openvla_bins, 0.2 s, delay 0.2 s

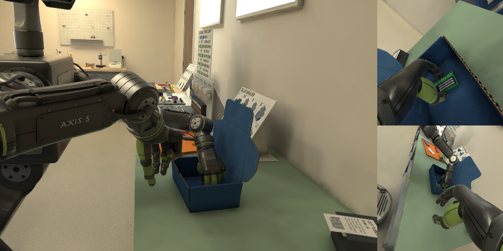R -69 102 628, 3 94 35, 25 -35 90, 30, tips 15 24 124, 23 69 125, 6 70 126, -10 40 66, -21 39 60. L 60 214 959, 2 97 24, -26 -23 94, 36, tips 15 -19 124, 24 -70 126, 7 -70 125, -10 -43 56, -22 -42 51. Base. Camera 473, 4 -96 -26

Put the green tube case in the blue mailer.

128 128 128 128 128 128 79 128 128 128 128 128 128 128 128 128 128 128 128 128 128 128 128 128 128 128 128 128 158 128 134 128 128 120 128 128 121 128 128 129 131 128 128 130 128 128 128
